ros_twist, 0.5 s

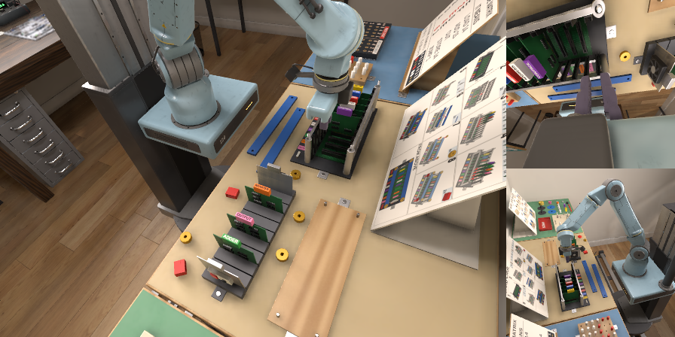R 506 -53 138, 0 1 -100, -1 -100 -1, 14. Base. Camera 629 -546 567, -37 53 -76, 88 46 -11

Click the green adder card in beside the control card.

twist: {linear: {x: -0.052, y: -0.240, z: 0.001}, angular: {x: 0.03, y: -0.01, z: 0.00}}
gripper: {position: 0.014}
cmd_vel: {linear: {x: 0.000, y: 0.000}, angular: {z: 0.000}}
